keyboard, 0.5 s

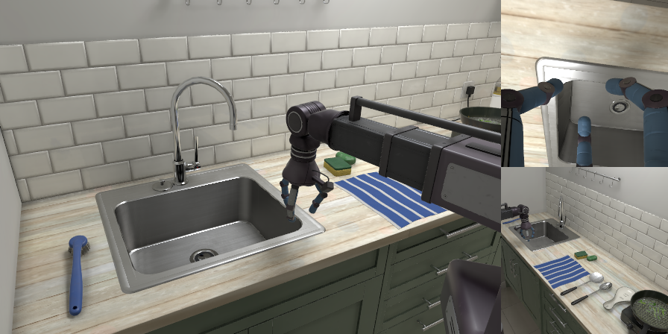R 120 497 839, -2 99 10, -100 -1 -7, 58, tips 0 -37 147, 32 18 147, -32 18 147. Camera 1483, 0 41 91, 100 0 0

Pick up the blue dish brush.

> a103 s54 i1 q4 x1
